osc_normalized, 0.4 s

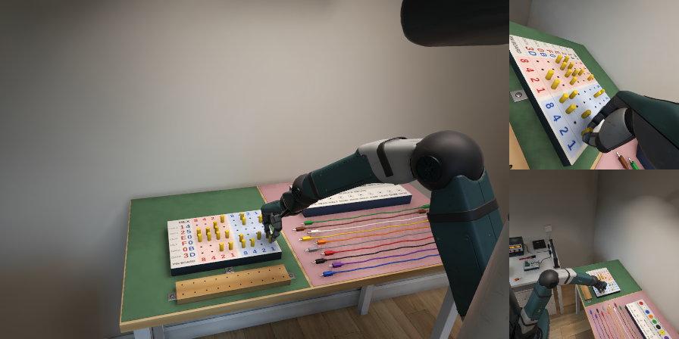R 553 314 59, 0 0 -100, 86 51 0, 0, tips 15 36 124, 16 57 125, 7 45 64. Camera -274 411 692, 89 -5 -45, -4 -100 3

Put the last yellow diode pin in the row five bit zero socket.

[-0.008, -0.008, 0.047, 0.000, 0.000, 0.000, 0.88, -0.006, -0.108, 0.029, -0.013, 0.117, 0.034, 0.000, 0.000, 0.000]
